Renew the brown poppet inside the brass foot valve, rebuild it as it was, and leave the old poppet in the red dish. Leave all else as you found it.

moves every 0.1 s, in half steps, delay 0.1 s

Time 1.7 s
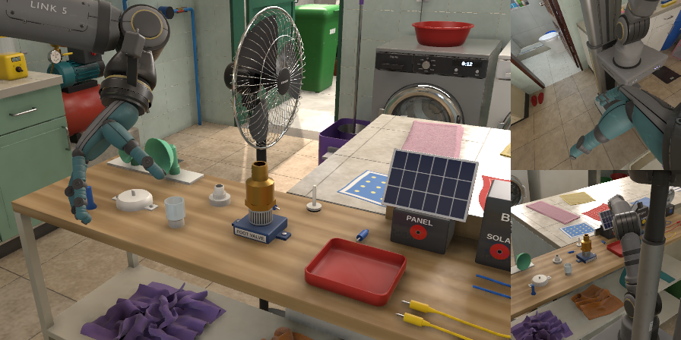C523 R460560379545564438412541477081t513490603i518589604m503590605e391509387

hold
R500494500
R500480500e500482500
R500462500e500464500
R500450500e500450500
R502450501e502448501
R502462501e502456501
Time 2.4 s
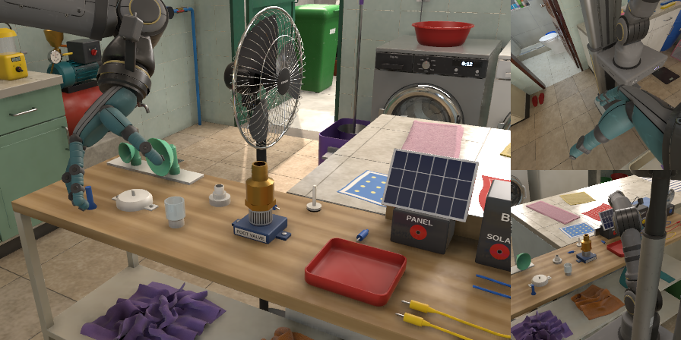C523 R460554379545564438412541477081t513490603i518589604m503590605e391504387

R502480501
R500494500
R500498500
hold
hold
hold
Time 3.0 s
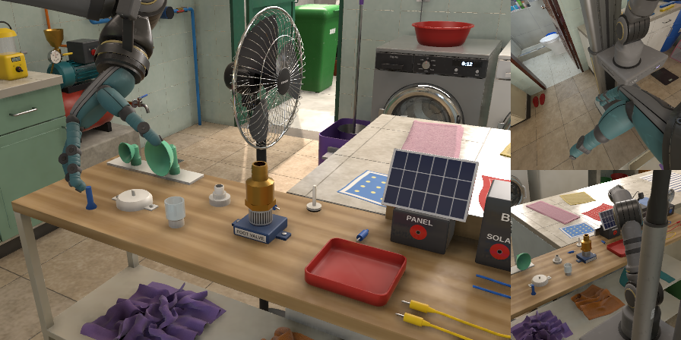C523 R460549379545564438412541477081t513490603i518589604m503590605e391499387

hold
B503495499
B507486499
B511476498
B515468497
B519460495
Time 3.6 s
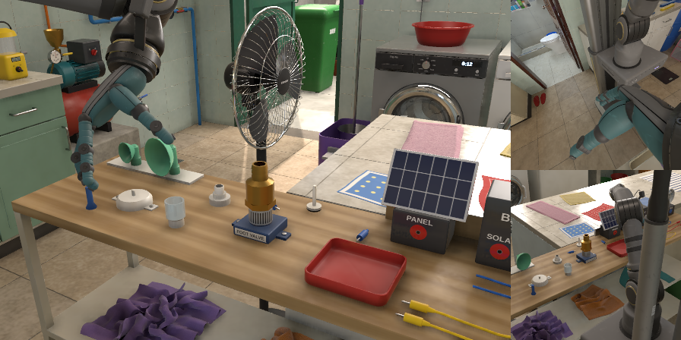C523 R468549378545564438412541478081t513490603i518589604m503590605e401499386

B522453495
B524447495
B526442494
B528439493
B529438493
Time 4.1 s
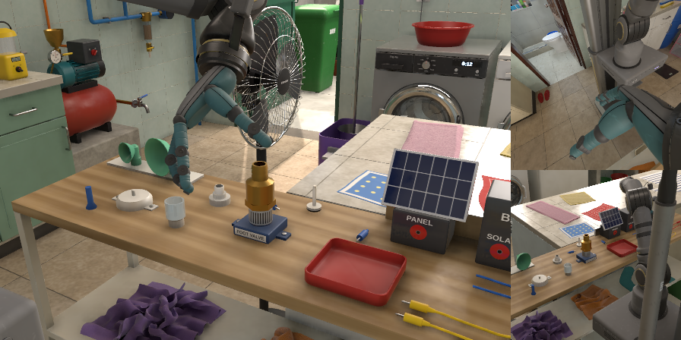C523 R495549375544564437411541479081t513490603i518589604m503590605e426499384

B530438494
B529438494
B527441494
B525445494
B523451495
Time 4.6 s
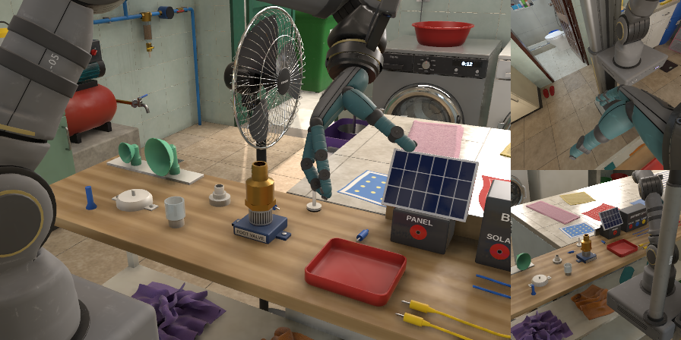C523 R535550370542564436410541482081t513490603i518589604m503590605e470499381

B521457495
B517464496
B513472497
B508482498
B504492499
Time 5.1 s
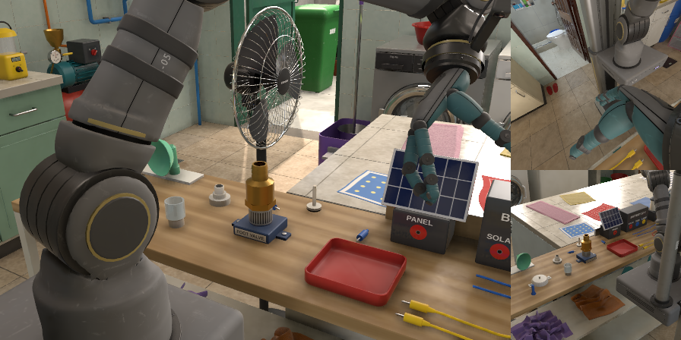C523 R558550366541564436410541483081t513490603i518589604m503590605e490499379

hold
hold
hold
hold
hold
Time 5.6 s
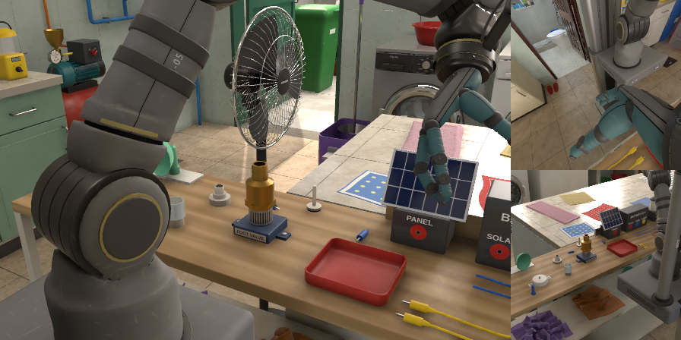C523 R558549366541564436410541483081t513490603i518589604m503590605e490499379

hold
R499500504500504497500
R499502509497508493500
R497504515495514487500
R495506521494520481500
R493506527493526475500
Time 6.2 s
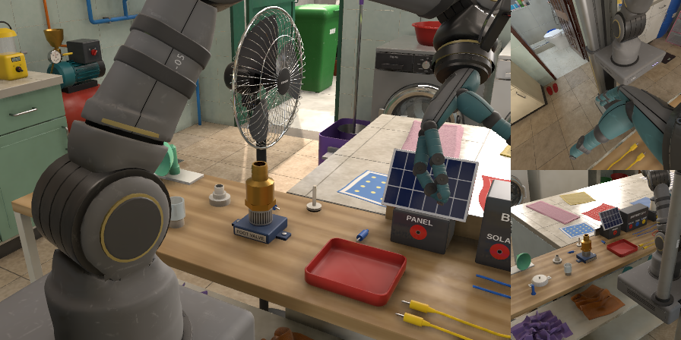C523 R558550367541562433411544486081t513490603i518589604m503590605e490499379

R492508533492530470500
R488508538491536464500e492510529
R484510545490542459500
R481512552489548453500
R477514557488552448500
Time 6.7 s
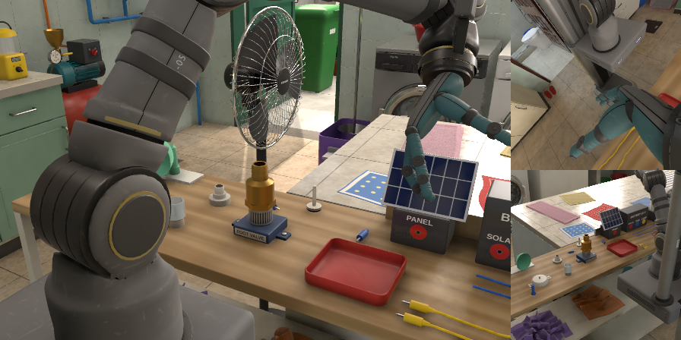C523 R555551375535546418426567506081t513490603i518589604m503590605e489501385

R473516564487556442500e483516539
R468518568487560438500e478518543
R463520574490564434500e474518545
R461522580492566431500e472520544
R458524585494568428500e469520542
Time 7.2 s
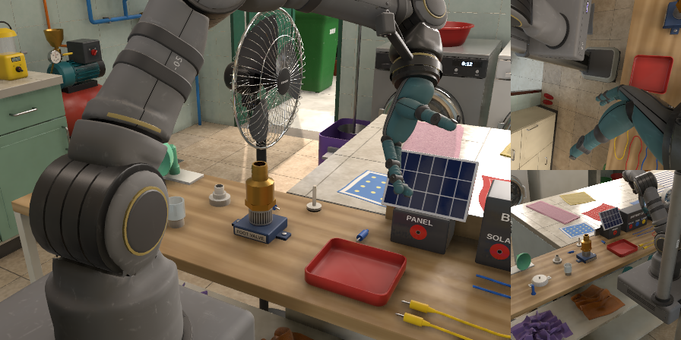C523 R547554390511527404471593523081t513490603i518589604m503590605e484505395

R456524588497570424500e463520540
R452526591499572421500e458520539
R449528594503572419500e454522538
R450528597508572418500e449522535
R450526597513572419500
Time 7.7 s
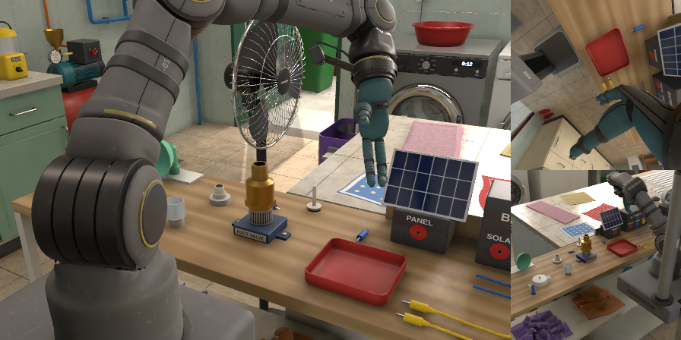C523 R535561410475531408541589519081t513490603i518589604m503590605e475510404

R451524595516572421500
R450524592519570423500
R452522591524566424500
R451518588527564426500
R453512585531562431500
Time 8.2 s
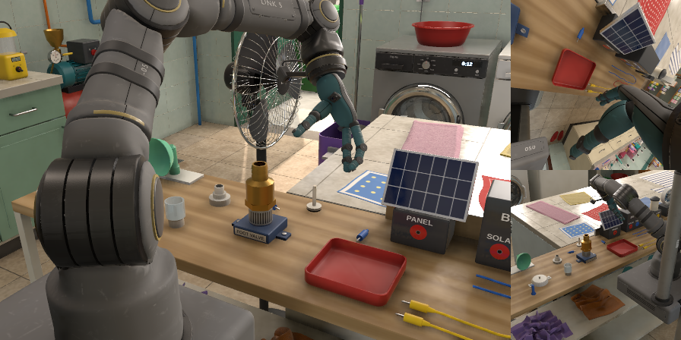C523 R523567432460564434588548493081t513490603i518589604m503590605e462515409

R454508580532558437500
R456504574533554442500
R456502567534550448500
R458500561535544454500
R461498553534540458500
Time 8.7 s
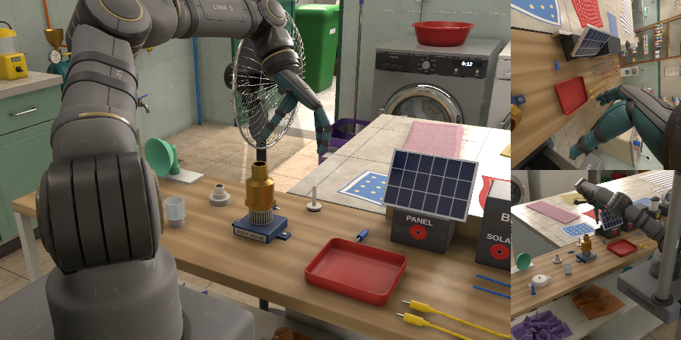C523 R513570450476592469591511461081t513490603i518589604m503590605e451519410

R465496546530536465500
R470494540528530471500
R473494532524524476500
R478496524520520482500
R484496516514514488500
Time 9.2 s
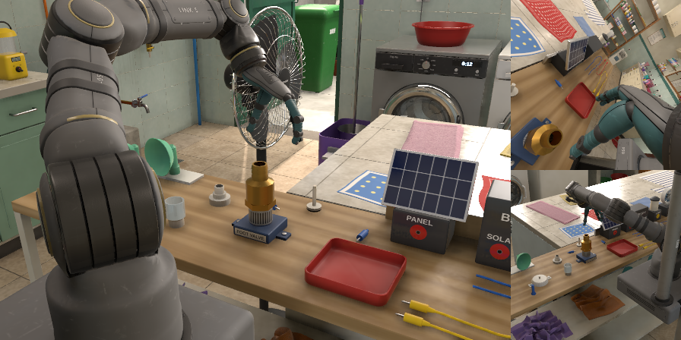C523 R506569461495600494581501441081t513490603i518589604m503590605e443521410

R490498510508510491500
hold
hold
R503498500
hold
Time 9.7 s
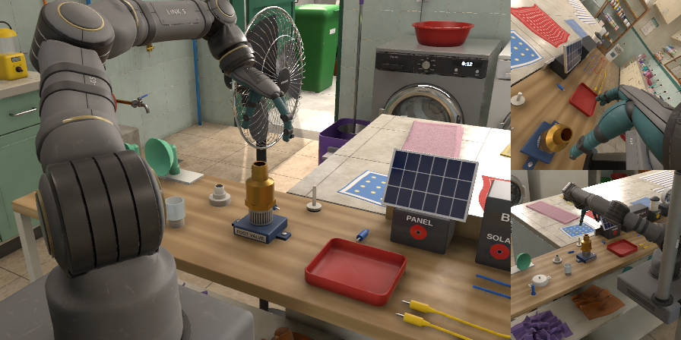C523 R504569463500600500577500437081t513490603i518589604m503590605e442522410

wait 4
R504500498
hold
hold
hold
R498520503502506501500t500501501i500499501m500498500
R492544509502516501500t500505501i500495501m500495500
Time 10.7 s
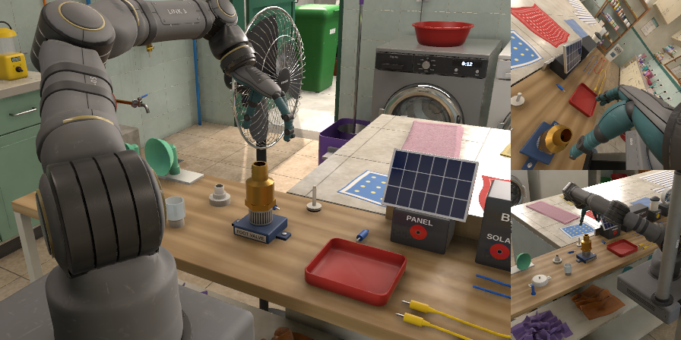C523 R504569463500600500577500436081t513490603i518589604m503589605e442522410

R485574514500528500500t500504501i500495501m500495500
R481592516500540500500t500507501i500497500m500495500
R488590511500550500500i500500499m500495500
R495576504500556500500i500502499m500495500
R500560500500558500500i500503498m500497500
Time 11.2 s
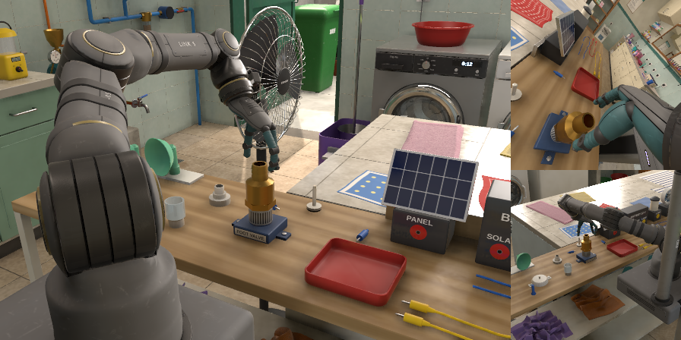C523 R501587466500600500554500416069t513498605i517579607m503581605e448534417

R501554498502556501500
R501542498500546503500i500505498
R501530498500532503500t500507501i500503499m500497500
R501516498t500501500i500506498m500499500
R501508498500506500500t500499499i500503498m500501500
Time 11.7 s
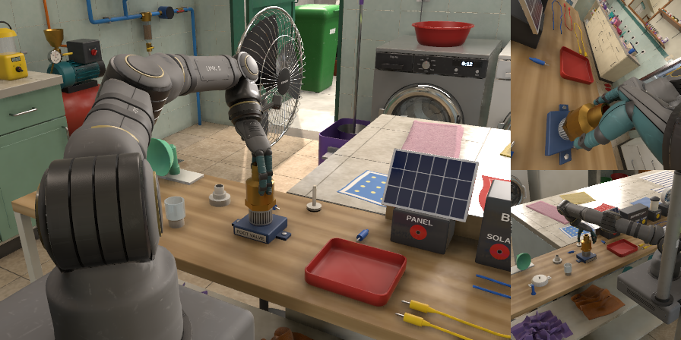C523 R500596465500600500525500403064t513502605i517580607m504578605e458541420

R503500500t500497499
Rm500501500
Ri501503498
Ri501503498
Rt500504501i500505499m500498500
Rt500514501i500499500m500495500
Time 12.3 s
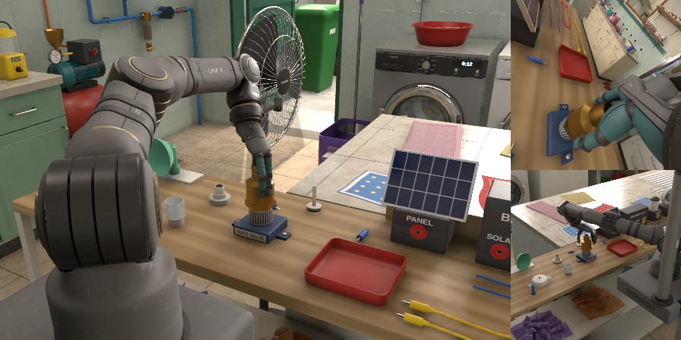C523 R501596466500600500524500403067t513500605i518580607m503579605e458541420

Rt500499500i500503498m500501500
Rm500502500
Ri500500499
Rt500501500i500499500m500497500
Rt500504500i500495500m500495500
Rm500495500
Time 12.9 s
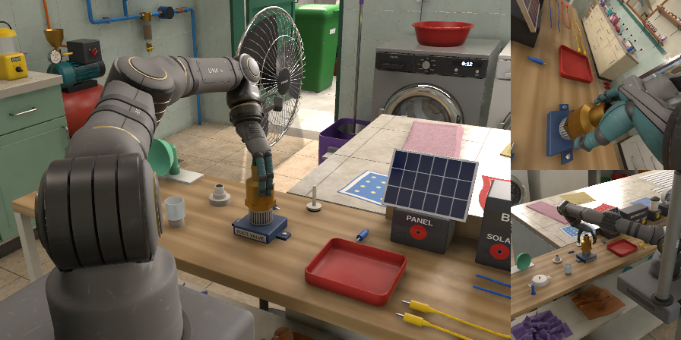C523 R501596466500600500524500403067t513500605i518581606m503579605e458541420

Rt500503500i500496500m500495500
Rt500503500i500496500m500495500
Rt500503500i500496500m500495500
Rt500503500i500496500m500495500
Rt500503500i500496500m499500500
Rt500503500i500496500m500501500
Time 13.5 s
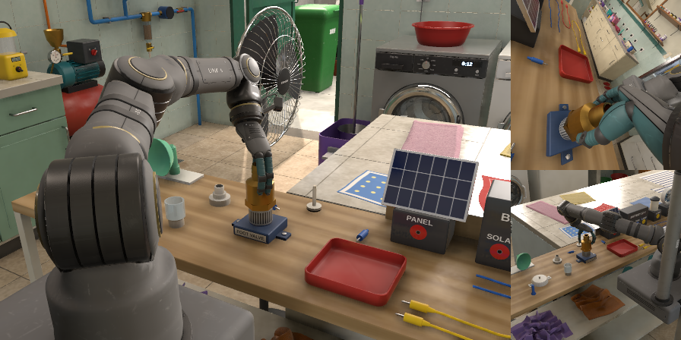C523 R501596465500600500524500403049t513508605i518570605m503570605e458541420

Rt500498500i500496500
Rt500513499i500492499m500494499
Rt502528495i500483498m500489498
R500500500500498500500t503539489i499475495m500485497
R500500500500484500500i499475495e478500497
R498502499500468500500t503539487i499472493m501483496
R498502499502448501500
R501502498502430501500t499539487
R503500500500410500500
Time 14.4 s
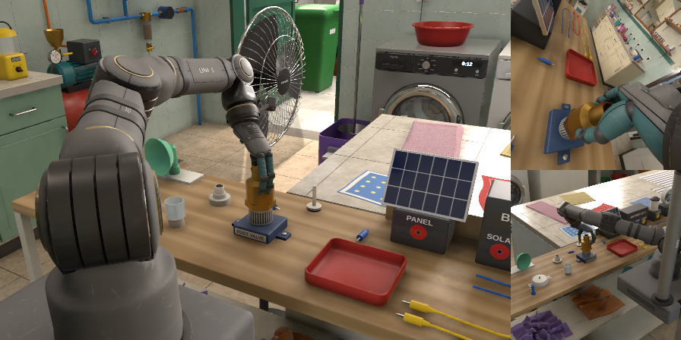C523 R500596465500600500544501410046t519510605i516570605m502568605e449539418

R502500501501396498500t494538487m502485496
R502500501501382498500e407446445
R502500501501374498500
R501500498501370498500
R500500497500370500500i500474494
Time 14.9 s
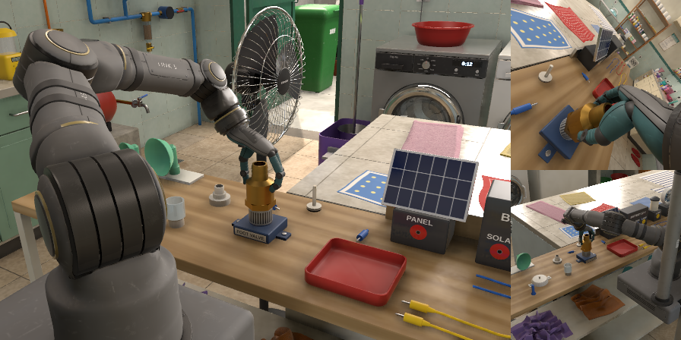C523 R501596466500600501596501473047t512509604i518568605m503569605e431525406

R501500496500370500500
R502502497500374500500
R502502497500388500500
R502502497500406500500
R502504497500418500500
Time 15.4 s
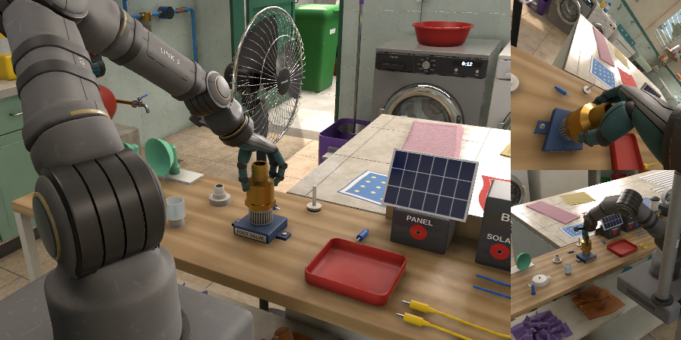C523 R500596466500600500579500562047t511509604i520568605m504569605e447503395

R502502497502428501500t503540488i497475494m500485497
R504502498502436501500
R504502498500442500500e615486461
R504502498500444500500
R504502498499444502500e603506464
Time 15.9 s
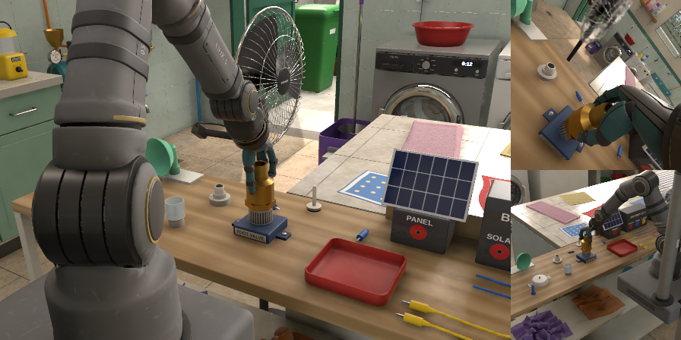C523 R500596466501600500537500593047t512509604i518568605m504569605e473496386

R506502499500436503500
R506500499500424503500e613528464
R506498499502410504500t504540488
R507498500500396503500e602554483
R507498500500382503500
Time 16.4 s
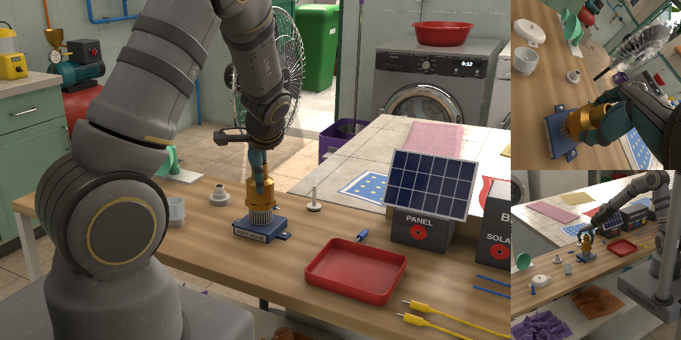C523 R500596465501600500482501598047t512509604i518568605m504569605e496503380

R506498502502374501500e574574527
R506498502502370501500
R506498502502370501500
R504500501499370502500
R504500501499372502500
